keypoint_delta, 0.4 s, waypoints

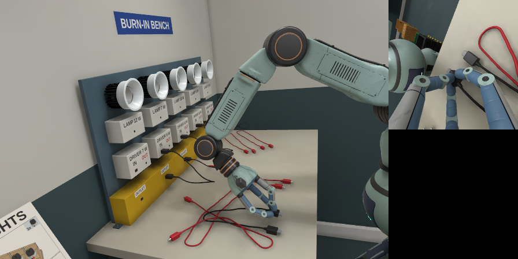R 161 455 704, 61 69 -38, -59 72 36, 8, tips 0 -6 142, 14 4 145, -16 4 145. Base. Camera 1298, -3 27 96, 99 13 0

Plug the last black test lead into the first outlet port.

R500475499503496499498503502t500512493i470488479m529489479
